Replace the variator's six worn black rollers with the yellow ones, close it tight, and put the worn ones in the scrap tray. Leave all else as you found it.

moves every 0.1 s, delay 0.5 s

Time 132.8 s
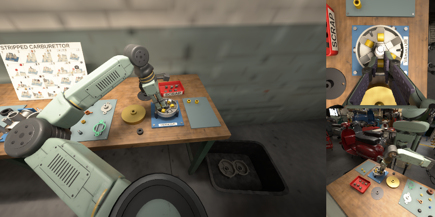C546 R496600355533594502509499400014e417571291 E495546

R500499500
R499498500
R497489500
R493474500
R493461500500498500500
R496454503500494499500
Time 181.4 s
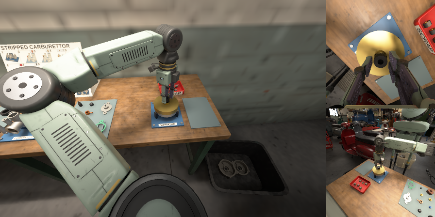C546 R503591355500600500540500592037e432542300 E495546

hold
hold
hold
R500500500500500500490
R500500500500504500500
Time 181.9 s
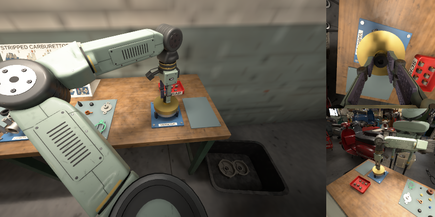C546 R503591355500600500466500594029e433537298 E495546

R500501500500525500500e496513506
R500501500500547500500
R500501500500557500500
R500501501500559500500
R500501501500559500500e498525511
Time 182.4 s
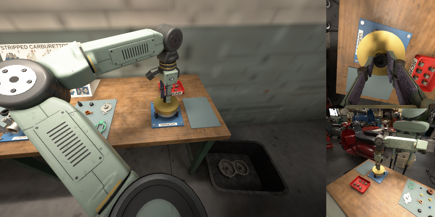C546 R503591355500600500466500594028e433537298 E495546

R500501501500560500500e499514506
R500501501500559500500e499506502
R500501501500559500500e500498499
R500501501500558500500e500500500
R500501501500559500500e500498499
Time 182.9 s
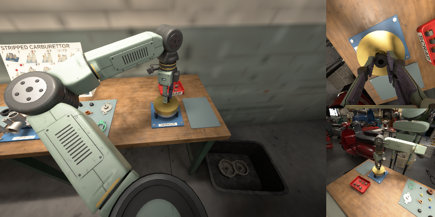C546 R503591355500600500545500590028e431547303 E495546

R500501501500559500500
R501501500500559500500e500499500
R501501500499559500500e500500500
R501501500500558500500e500498499
R501501500500560500500e500502501
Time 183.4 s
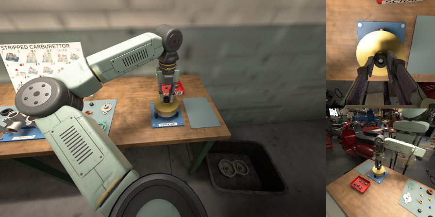C546 R503591355500600500600500499028e431551304 E495546

R501501500499559500500e500499500
R501501500499558500500e500502501
R500501500500558500500e500498499
R500501500500559500500e500502501
R500501500499558500500e501498500
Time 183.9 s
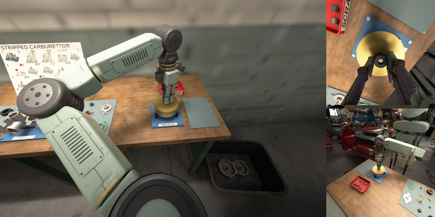C546 R503591355500600500543500410028e431551304 E495546

R500501500499560500500
R500501499500558500500e501499500
R500501500500559500500e500500500
R500501500500560501500e500497499
R500501500500560500500e500502501
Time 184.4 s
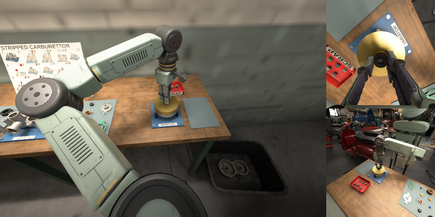C546 R503591356500600500438500421028e431551305 E495546

R500501500500555500500
R500501500500533500500
R500501500500511500500
hold
hold
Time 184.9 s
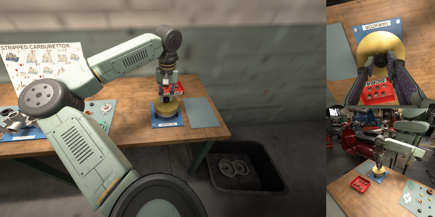C546 R503591356500600500402500521028e431551305 E495546

R499501500500500500510
R499501500500500500509
hold
hold
R501499500500496500500
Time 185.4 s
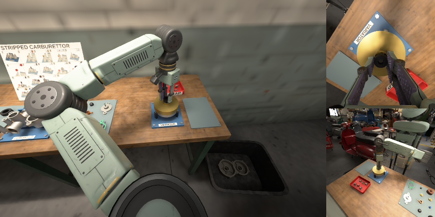C546 R503591355500600500427500568028e431554306 E495546

R501499500500475500500
R500499500500453500500
R500499500500443500500
R500499500500441500500e502475489
R499500500500441500500
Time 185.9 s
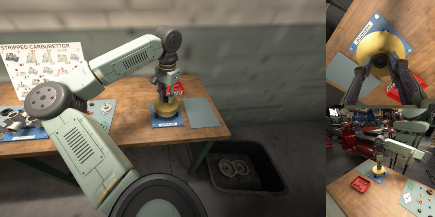C546 R503592355500600500427500568037e431554306 E495546

R499500500500441500500e501489494
R500500500500441500500e501496498
R501500500500442500500e500501500
R500500500500440500500e500502501
R500500500500441500500e500500500
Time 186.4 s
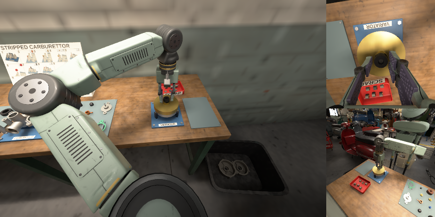C546 R503591355500600500400500494037e432546302 E495546

R500500500500441500500e499502501
R500500500501442500500e500499499
R500500500500442500500e500502501
R500500500500442500500e500501501
R500500500500442500500e500500500
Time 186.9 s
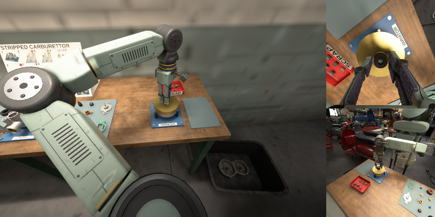C546 R503591355500600500462500408037e432542301 E495546

R500500500500442500500e501497499
R500500500500440500500e501498499
R500500500500441500500e500501501
R499500500500441500500e500500500
R500500500500442500500e500501501
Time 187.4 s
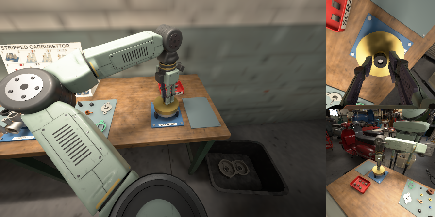C546 R503591355500600500567500425037e432543301 E495546

R500500500500441500500e501499500
R500500500500442500500e500501501
R500500500500441500500e500502501
R500500500500442500500e501499500
R500500500500442500500
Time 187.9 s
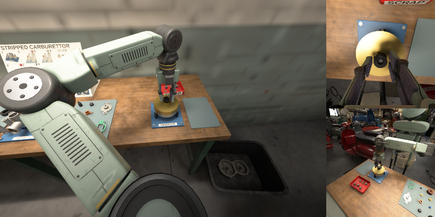C546 R503591355500600500596500527037e432542300 E495546

R500500500500445500484e504482492
R500500500500465500500
R500500500500488500500
hold
hold
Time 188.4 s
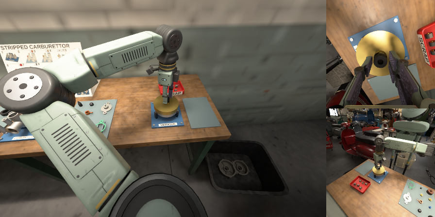C546 R503591355500600500519500598037e432542300 E495546

hold
hold
R500500500500500500490
R500500500500504500500
R500500500500525500500
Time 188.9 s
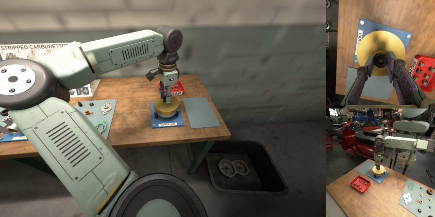C546 R503591355500600500466500594029e433537298 E495546

R500501500500547500500
R500501500500557500500e496525512
R500501501500558500500
R500501501500559500500
R500501501500559500500
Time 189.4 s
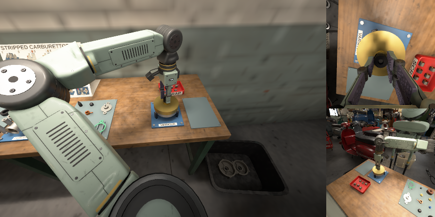C546 R503591355500600500469500595028e433537298 E495546

R500501501500558500500e500506503
R500501501500558500500e500502501
R500501501500559500500e500500500
R500501501500558500500e500500500
R500501500500559500500e500498499
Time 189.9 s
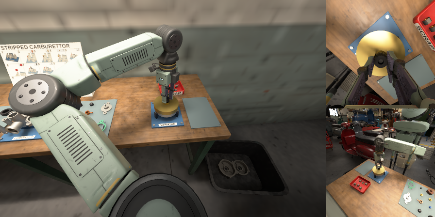C546 R503591355500600500564500577028e431549304 E495546

R501501500500559500500e501500501
R501501500500560500500e501499500
R501501500500559500500e501501501
R500501500500558500500e500499500
R500501500500559500500e500501501
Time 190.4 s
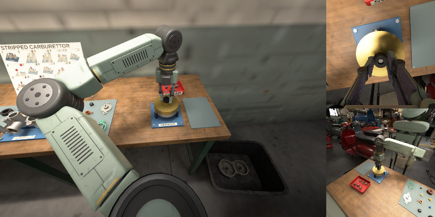C546 R503591355500600500597500477028e431551304 E495546

R500501500500559500500e501500501
R501501500500559500500e501501501
R500501500500559500500e501499500
R500501500500559500500e501501501
R500501500500559500500e500499500
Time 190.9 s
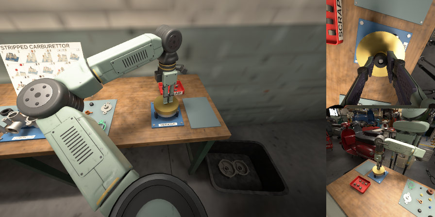C546 R503591355500600500522500402028e431551304 E495546

R500501500500558500500e501500501
R500501500500558500500e500500500
R500501500500558500500e500505502
R500501500500558500500e500500500
R500501500500555500500
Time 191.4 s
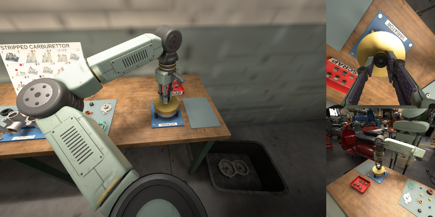C546 R503591356500600500422500438028e431551304 E495546

R500501500500535500500e500505502
R500501500500512500500
hold
hold
R500501500500500500510
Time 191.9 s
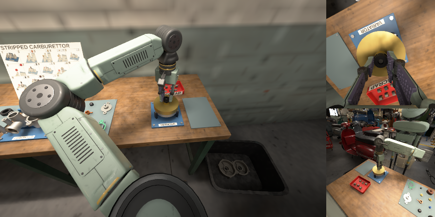C546 R503592355500600500409500542028e431551305 E495546

R500501500500500500509
hold
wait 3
R500500500
hold
R500499500500486500500
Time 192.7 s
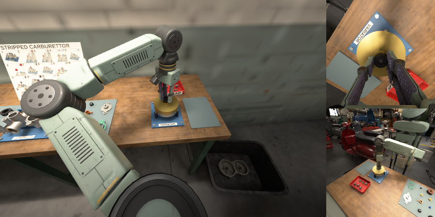C546 R503591355500600500427500568028e431553305 E495546

R500499500500463500500
R500499500500447500500
R500499500500441500500
R499500500500441500500
R500500500500442500500e501488494
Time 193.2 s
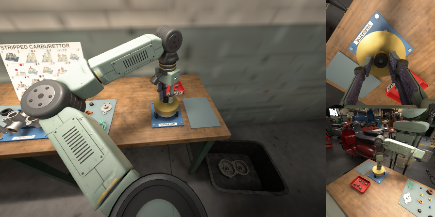C546 R503591355500600500425500566037e431553305 E495546

R500500500500441500500e501493497
R500500501501440500500e500500500
R500500500500441500500e499503501
R500500500500442500500e500500500
R500500500500441500500e500502501
